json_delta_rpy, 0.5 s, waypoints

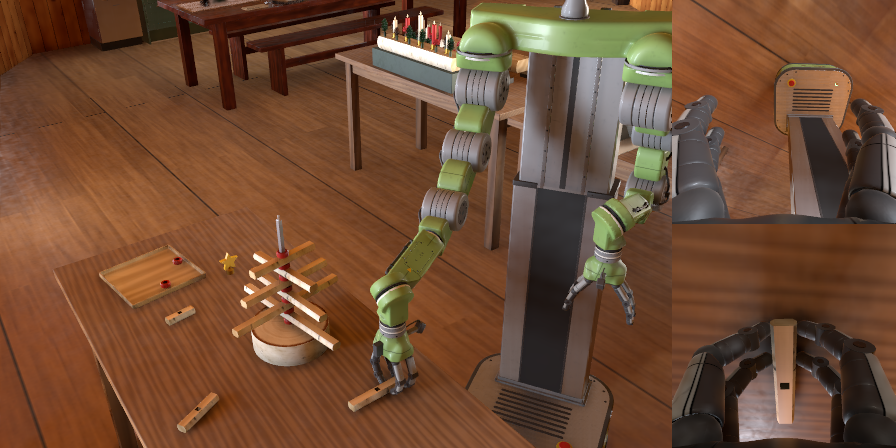R 622 -213 15, 0 0 -100, 45 89 0, 23, tips 18 -19 147, 18 20 146, -18 19 146, -18 -20 146. L 252 172 90, 0 0 -100, 0 -100 0, 126, tips 18 74 147, 18 -74 147, -18 -74 147, -18 74 147. Base. Camera 1758 305 1131, -76 -43 -48, -47 88 -6

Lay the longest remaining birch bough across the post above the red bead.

{"right": {"position": {"x": 0.7, "y": -0.4, "z": 13.3}, "rotation": {"roll": 0.0, "pitch": 0.0, "yaw": -0.5}, "grip": 0.04, "thumb": {"thumb_x": 0.0, "thumb_y": 22.4, "thumb_z": -10.4}, "index": {"index_x": 0.0, "index_y": -32.7, "index_z": -17.0}, "middle": {"middle_x": 0.0, "middle_y": -31.6, "middle_z": -16.1}, "ring": {"ring_x": 0.0, "ring_y": 32.8, "ring_z": -16.0}}, "base": {"forward": 0.1, "left": -0.1, "turn_left": 0.0}}
